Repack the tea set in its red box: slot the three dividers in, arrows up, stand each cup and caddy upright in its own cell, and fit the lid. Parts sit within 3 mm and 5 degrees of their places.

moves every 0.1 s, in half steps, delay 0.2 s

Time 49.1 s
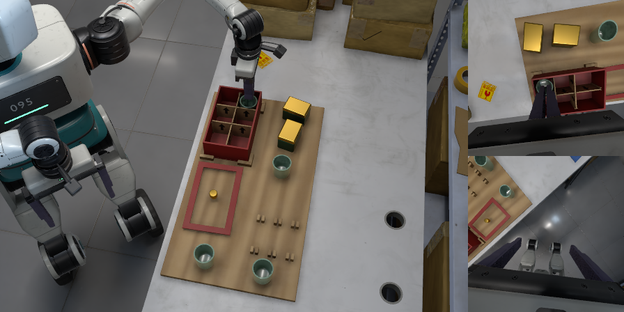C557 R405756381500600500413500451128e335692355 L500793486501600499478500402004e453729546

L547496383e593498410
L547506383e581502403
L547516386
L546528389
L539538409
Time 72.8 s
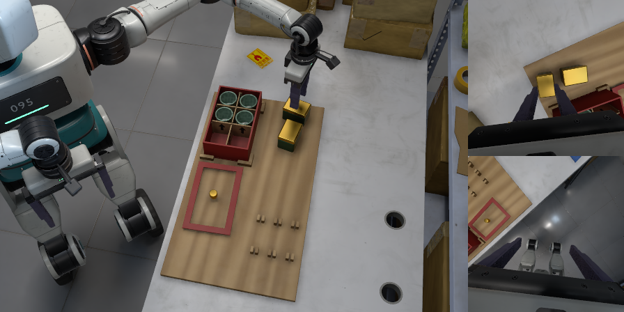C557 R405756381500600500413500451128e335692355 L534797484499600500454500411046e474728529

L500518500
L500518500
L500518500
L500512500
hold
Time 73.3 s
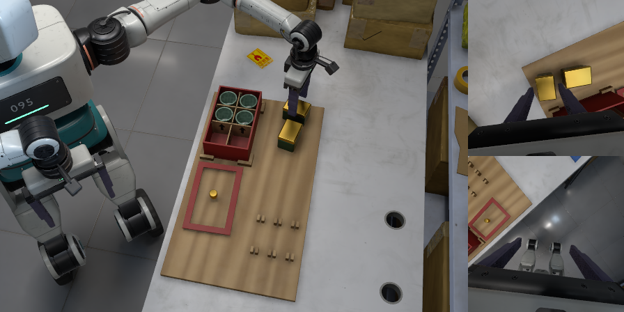C557 R405756381500600500413500451128e335692355 L534801484499600500454500411064e474728529

hold
L500500500499500498460
L500500500499500498460
L500500500500500500460
L500500500500500500460
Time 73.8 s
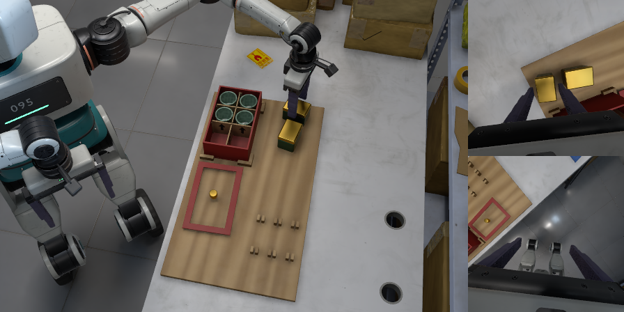C557 R405756381500600500413500451128e335692355 L534803484500600499454499411064e474728529

L500500500500500500490
L500500500500500500490
L500494500500500500490
L500470500
L499442498500504500500e497504500
L485422489500528500500e497506502
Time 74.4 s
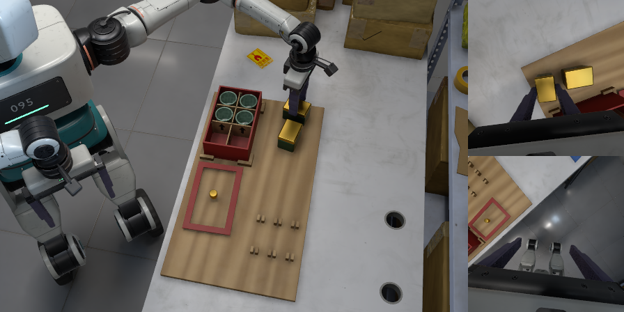C557 R406756381500600500413500451128e335692355 L534802484500600499454500411050e474728529

L465418478500556500500e496504505
L438430461500568500500e493504507
L414450444501568502500
L399468434501568502500
L393482431500568503500
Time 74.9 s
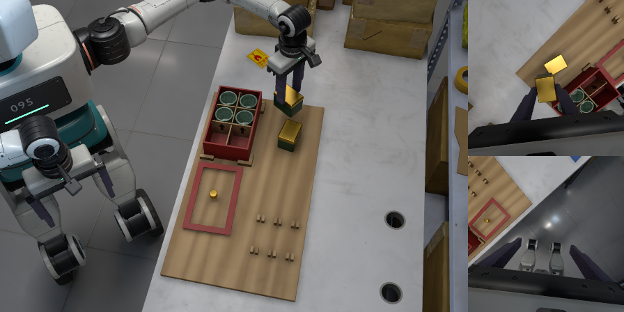C557 R405756381500600500413500451128e335692355 L524783477501600499422500437050e472729531

L393496431500568503500
L399506434500568503500
L423518449500568503500e511502487
L449526465500564503500e507504490
L473520482500540503500e504502495
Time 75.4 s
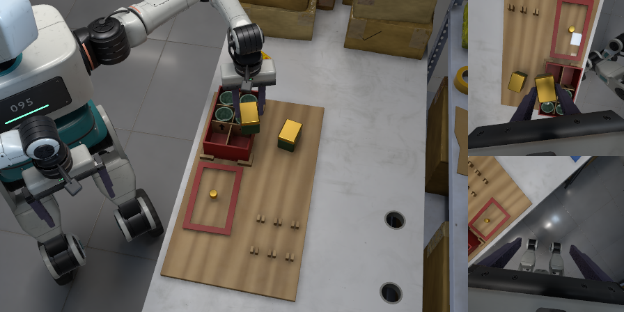C557 R405756381500600500413500451128e335692355 L496780460501600500400501497050e472728530

L491506494498514501500e502500499
hold
hold
L502518499
L500538500
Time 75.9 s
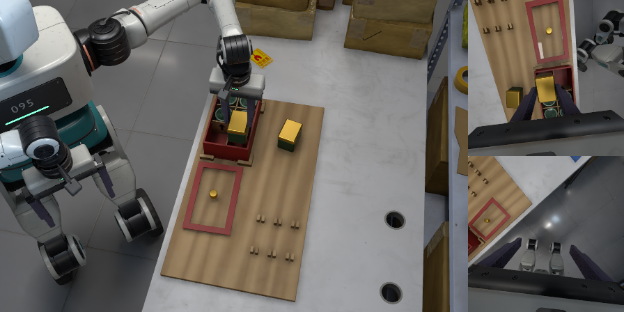C557 R405756381500600500413500451128e335692355 L491783457500600500402500522050e474729529

L500548503
L501548502
L500544500
L500536500
L500520500
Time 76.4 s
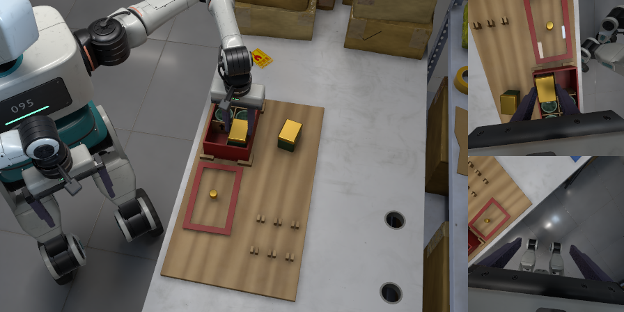C557 R405756381500600500413500451128e335692355 L492794457500600500402500522050e473728530

hold
hold
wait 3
L499498498
hold
hold
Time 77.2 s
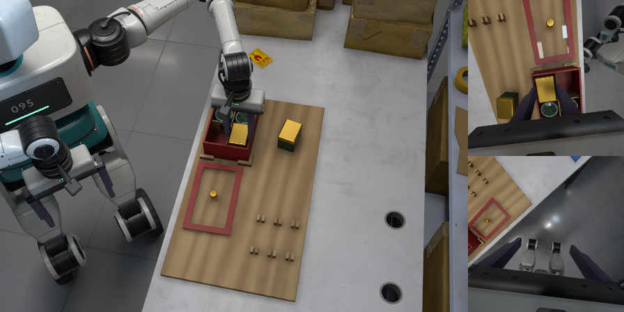C557 R405756381500600500413500451128e335692355 L492798457500600499402500521050e473728530

hold
L500500500500500500512
hold
hold
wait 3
L514494502500504500500
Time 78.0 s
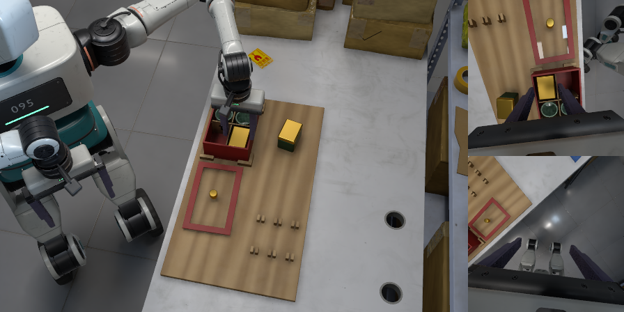C557 R405756381500600500413500451128e335692355 L492798457500600499402500522062e473728530

L536482506500512500500
L564476511501518502500
L594482515500520500500
L612494516500520500500
L615504517500518500500
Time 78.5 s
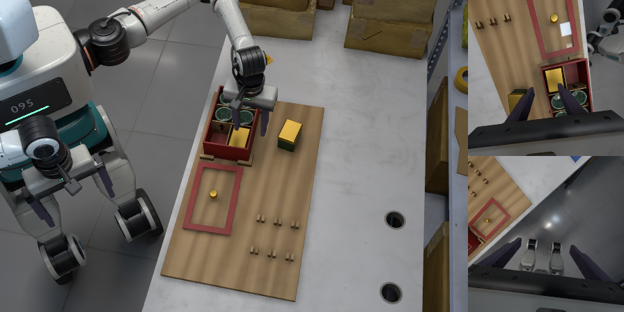C557 R405756381500600500413500451128e335692355 L502794458499600500405500531062e474728529

L596514515502514499500
L569526510500508497500
L539524507
L515512504
hold
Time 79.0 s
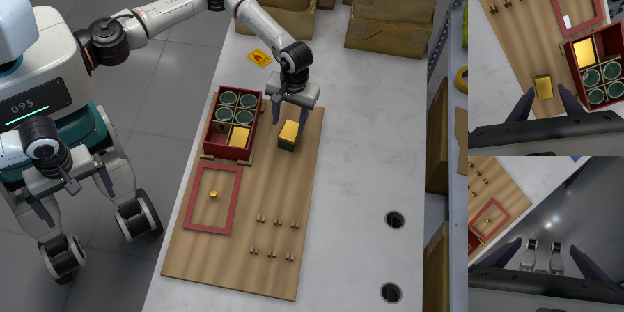C557 R405756381500600500413500451128e335692355 L526797462499600500410499543062e480728521

hold
hold
L502512499
L500522500
L499522498
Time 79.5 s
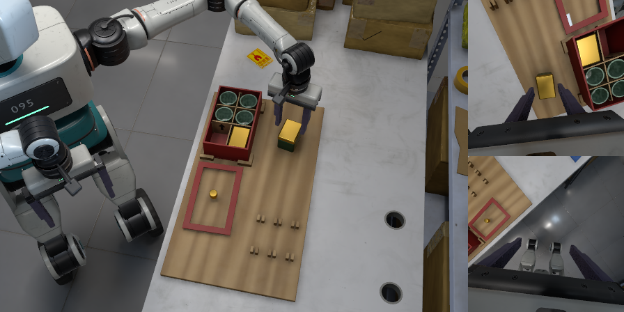C557 R405756381500600500413500451128e335692355 L527798462500600500410500543062e480728521

L500518500
L500510500
hold
L500500500
hold
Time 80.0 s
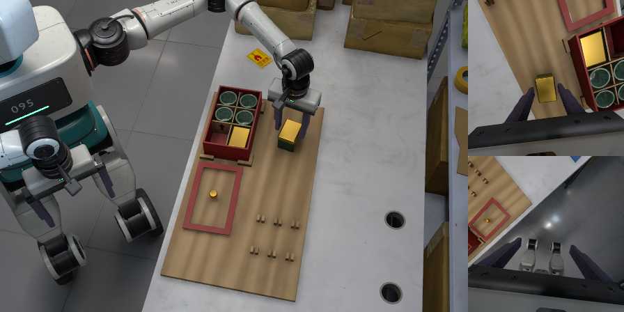C557 R405756381500600500413500451128e335692355 L527803462500600500410500543062e480728520

L500500500500498500460
L500500500500500500460
L500500500500500500460
L500500500500500500460
L500500500500500500490
L500500500500500500490
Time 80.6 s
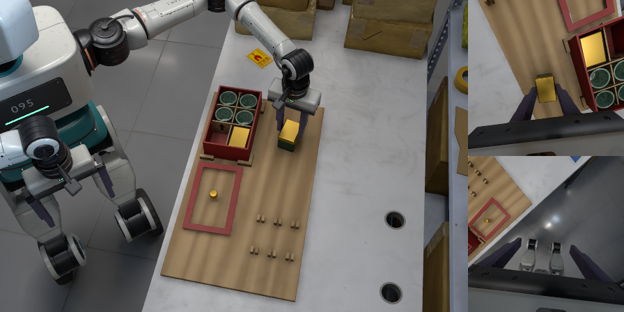C557 R405756381500600500413500451128e335692355 L527803462500600500409500542050e480728520

L500496500500500500490
L496474498
L486448498500498500500
L460432499500492500500
L434426497500484500500
L412434496500482500500
L396448495501482502500
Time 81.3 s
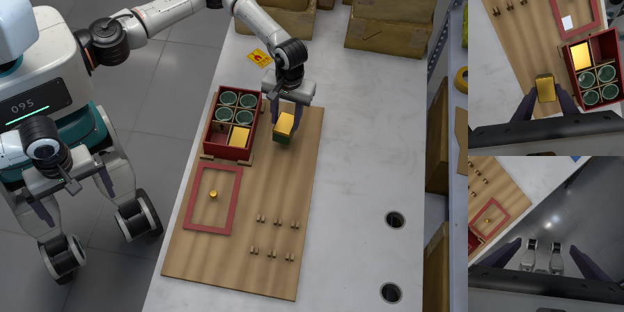C557 R406756381500600500413500451128e335692355 L521792462500600500408500538050e478727523

L388464494501480502500e478504528
L386476495500480503500e480510524
L386490495500488503500
L391500494
L416512496
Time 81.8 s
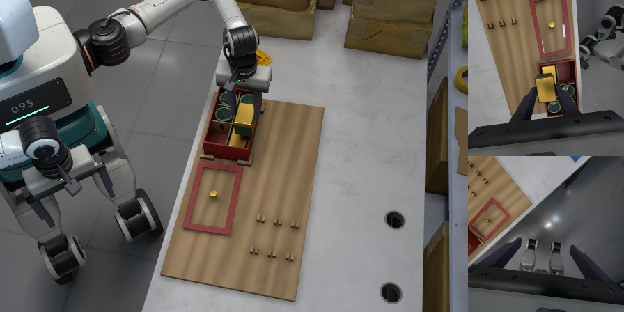C557 R405756381500600500413500451128e335692355 L493780460501600500402501522050e472728531

L446520497
L474516498
L492506499
hold
hold
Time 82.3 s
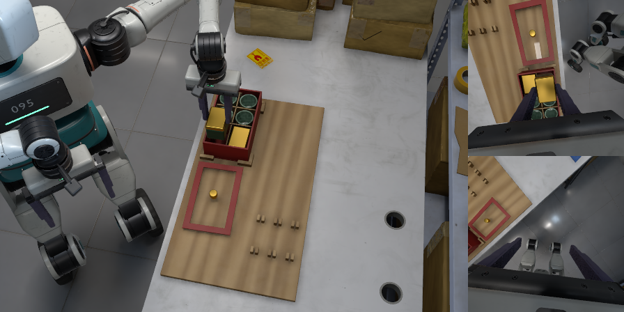C557 R405756381500600500413500451128e335692355 L477783460500600500402500521050e469727534

L500518500
L498538501
L500548503
L500548500
L500542500
L498534501
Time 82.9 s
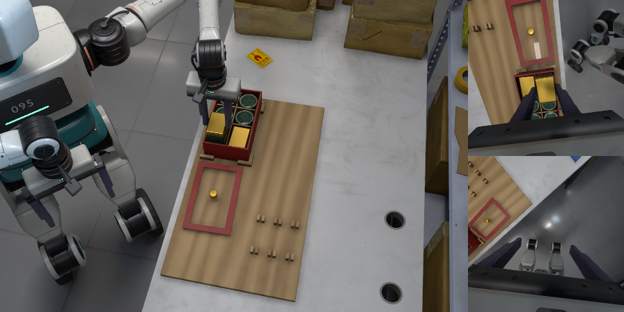C557 R405756381500600500413500451128e335692355 L477790460500600500402500521050e468726535

L498520501
hold
hold
hold
L500500500500500500512
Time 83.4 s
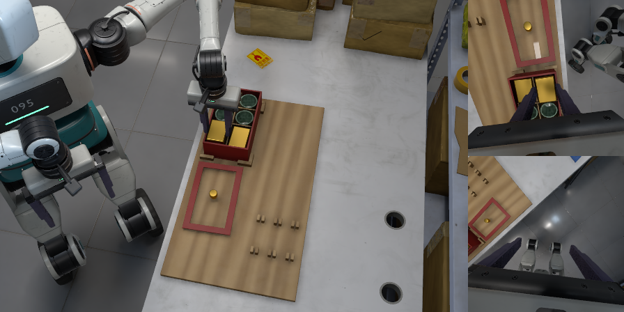C557 R405756381500600500413500451128e335692355 L477798460500600500402500521050e468725535

hold
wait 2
L500492490
L499476474
L496474446
L494488416
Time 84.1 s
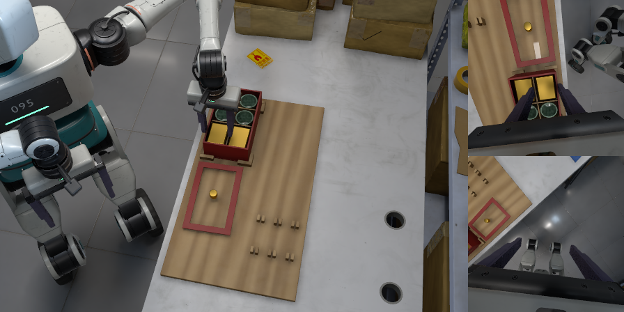C557 R405756381500600500413500451128e335692355 L477797459500600500402500521062e469726534

L494504394
L492514388
L491524391
L492532398e539514392
L494538416
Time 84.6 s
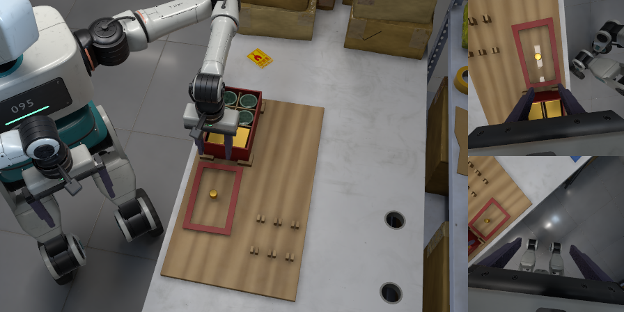C557 R405756381500600500413500451128e335692355 L475796436500600500402500521062e485729511

L497536443
L499528471
L500514490
hold
hold
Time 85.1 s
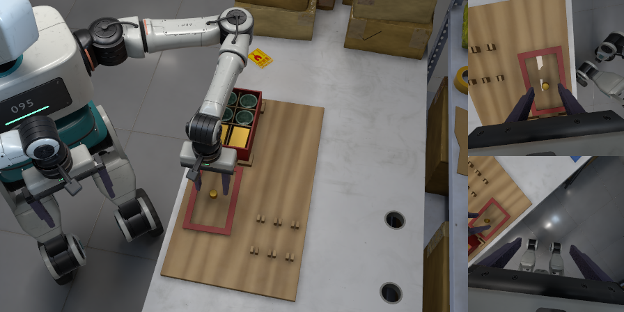C557 R405756381500600500413500451128e335692355 L473804417500600500402500521062e491733490

hold
L501508502500500500472
L501518502
L501526502
L500528500
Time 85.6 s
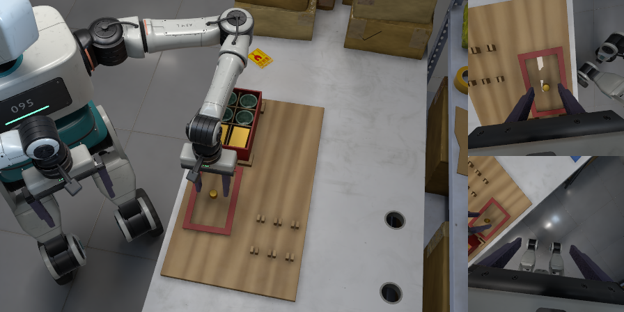C557 R405756381500600500413500451128e335692355 L474805417500600500402500521062e491733490

L500524500
L500516500
L500508500
L500504500
hold
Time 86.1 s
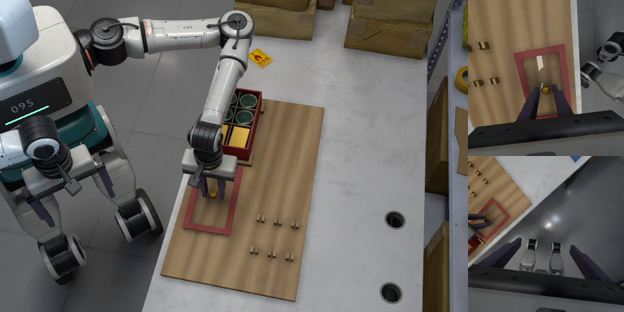C557 R405756381500600500413500451128e335692355 L474812417500600500402500521034e491734490

hold
L500500500500500500466
hold
hold
hold
hold
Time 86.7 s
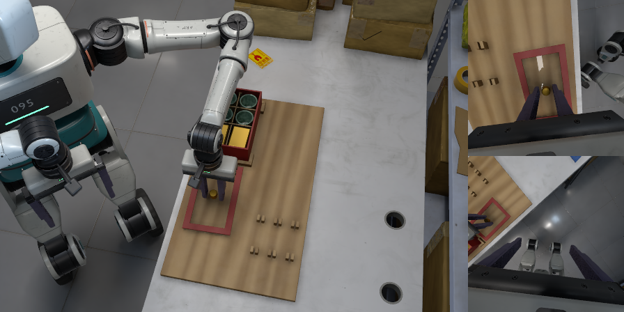C557 R405756381500600500413500451128e335692355 L474812417500600500402500521030e491735490

hold
L500494500
L501470502
L502440503
L504412517500504500500
L509398537500506500500
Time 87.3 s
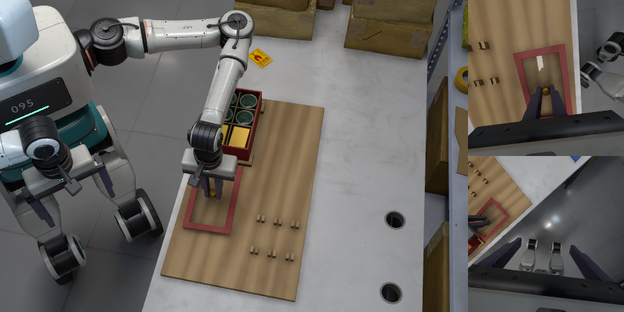C557 R406756381500600500413500451128e335692355 L474810417500600500402500521020e491734490

L515404566
L521422588
L525448605
L528470615
L528490620e433502613
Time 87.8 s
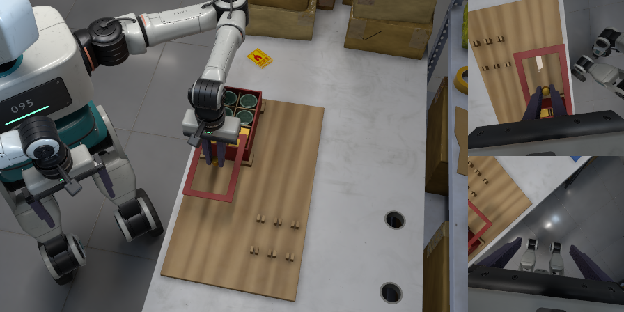C557 R405756381500600500413500451128e335692355 L477786431500600499403501524020e487728505

L528506620e425508605
L528526612e417506593
L526540602e419502579
L517546576e440500550
L511542544e464500528
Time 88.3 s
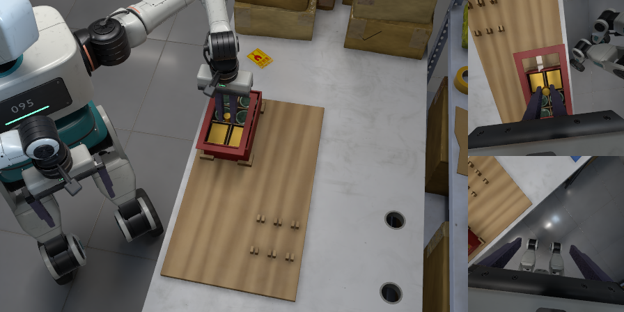C557 R405756381500600500413500451128e335692355 L485784462500600499403500524020e468729535

L506526518
hold
hold
hold
L499506498
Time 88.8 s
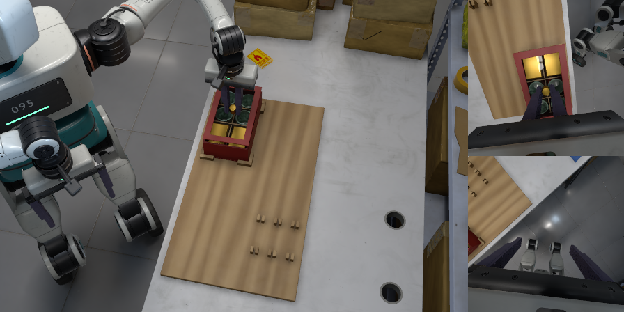C557 R405756381500600500413500451128e335692355 L488793473500600500403500524020e458729543

L500512497
L500512497
L500512500
L500510500
L500508500
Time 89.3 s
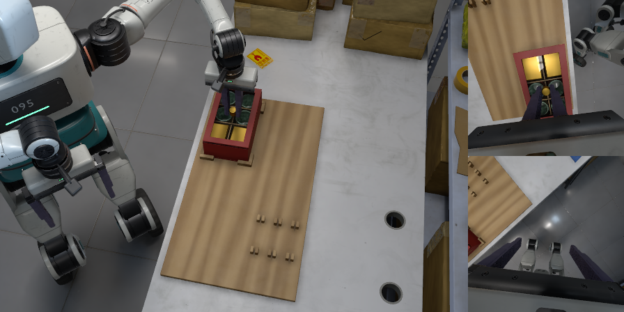C557 R405756381500600500413500451128e335692355 L488795473500600500403500524020e458728543

hold
L500502500
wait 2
L500502500500502500519
hold
L500502500500500500500
hold
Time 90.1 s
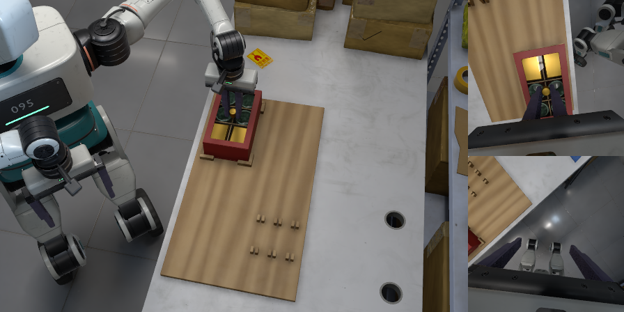C557 R405756381500600500413500451128e335692355 L487797473500600500403500524020e458728543

hold
hold
hold
hold
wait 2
L499486498
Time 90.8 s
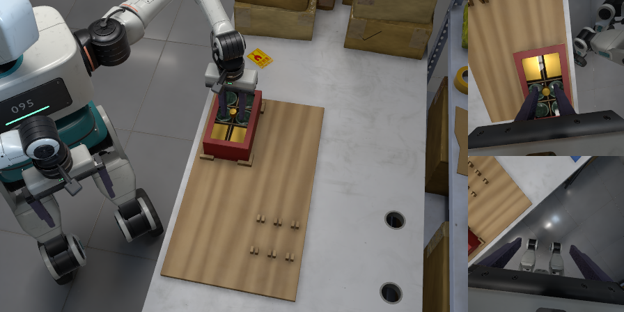C557 R405756381500600500413500451128e335692355 L488797473500600500403500524039e458728543

L499460498
L494432487e515506490
L484412470e536508475
L473414448
L462432429
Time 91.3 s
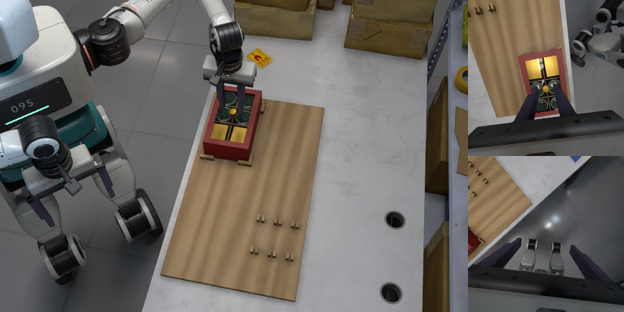C557 R405756381500600500413500451128e335692355 L486786471500600499403500524039e459729542

L460454426
L466474438
L478490459
L490498483
L498500497
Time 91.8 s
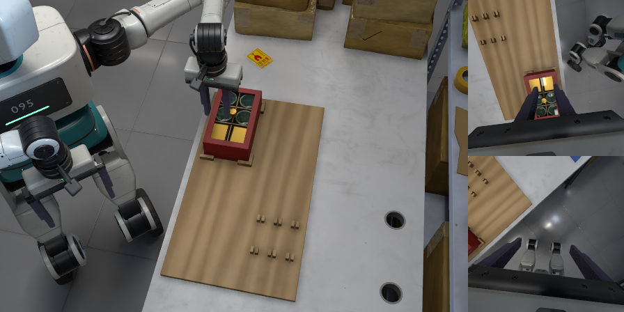C557 R405756381500600500413500451128e335692355 L477772454500600500403500524039e475728527

hold
hold
hold
hold
hold
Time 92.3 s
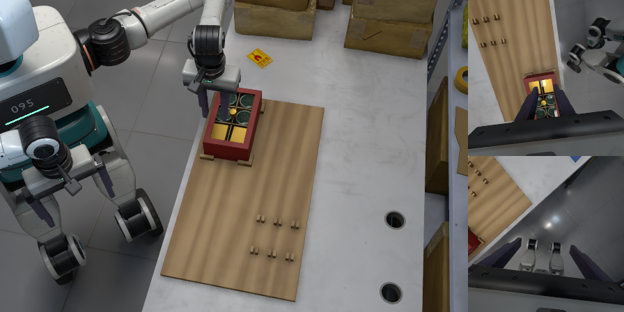C557 R405756381500600500413500451128e335692355 L477772453500600500403500524039e477727525

hold
hold
hold
hold
hold
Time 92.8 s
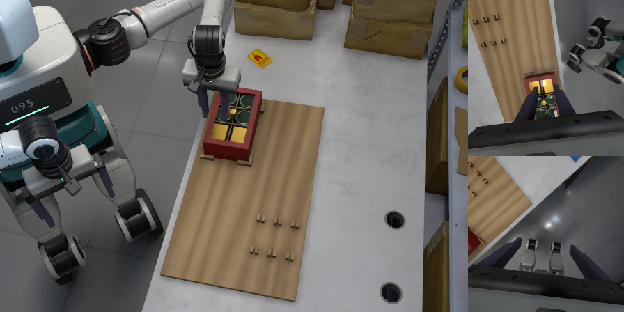C557 R405756381500600500413500451128e335692355 L477772453500600500403500524039e477727525

done
